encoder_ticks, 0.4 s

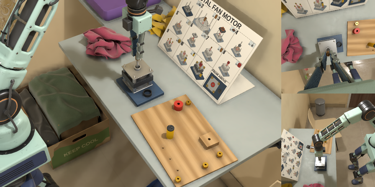R joints -8 37 5 88 -4 55 14, 568 109 175, 0 0 -100, 1 -100 0, 14. Torso joints 409. Base. Camera -60 -761 1092, 41 55 -73, 80 -59 0
1960,2472,2108,3052,2002,2671,2203,14,409,0,0,2048

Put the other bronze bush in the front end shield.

1960,2474,2108,3055,2002,2666,2203,0,409,0,0,2048
